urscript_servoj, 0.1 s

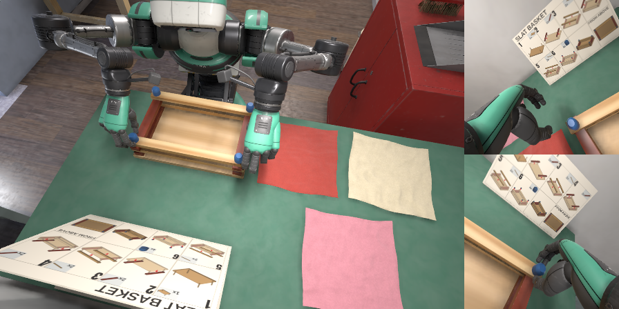R joints 147 46 -95 108 83 -87 68, 594 -129 904, -3 0 -100, 99 -11 -3, 27, tips 15 26 124, 24 68 125, 7 68 125, -10 41 60, -21 40 54. L joints 142 50 -84 88 85 -85 34, 657 222 971, 1 0 -100, -100 9 -1, 44, tips 15 -18 124, 24 -76 125, 6 -76 125, -10 -41 66, -22 -39 60. Torso joints 42. Base. Camera 952 198 1511, -48 -4 -88, -10 99 1
servoj([2.5703, 0.7946, -1.6600, 1.8873, 1.4468, -1.5151, 1.1923]) # right
rq_move(184) # right
set_thumb([0.015, 0.026, 0.124]) # right
set_index([0.024, 0.068, 0.125]) # right
set_middle([0.007, 0.068, 0.125]) # right
set_ring([-0.010, 0.041, 0.060]) # right
set_little([-0.021, 0.040, 0.054]) # right
servoj([2.4807, 0.8719, -1.4703, 1.5433, 1.4889, -1.4844, 0.5928]) # left
rq_move(139) # left
set_thumb([0.015, -0.018, 0.124]) # left
set_index([0.024, -0.076, 0.125]) # left
set_middle([0.006, -0.076, 0.125]) # left
set_ring([-0.010, -0.041, 0.066]) # left
set_little([-0.022, -0.039, 0.060]) # left
set_torso([0.042])
set_base([0.000, 0.000, 0.0000])

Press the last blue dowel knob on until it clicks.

servoj([2.5759, 0.7912, -1.6538, 1.8820, 1.4539, -1.5230, 1.1893]) # right
rq_move(177) # right
set_thumb([0.015, 0.024, 0.124]) # right
set_index([0.024, 0.069, 0.125]) # right
set_middle([0.007, 0.069, 0.125]) # right
set_ring([-0.010, 0.041, 0.062]) # right
set_little([-0.021, 0.040, 0.056]) # right
rq_move(138) # left
set_thumb([0.015, -0.017, 0.124]) # left
set_ring([-0.010, -0.040, 0.065]) # left
set_little([-0.021, -0.039, 0.060]) # left
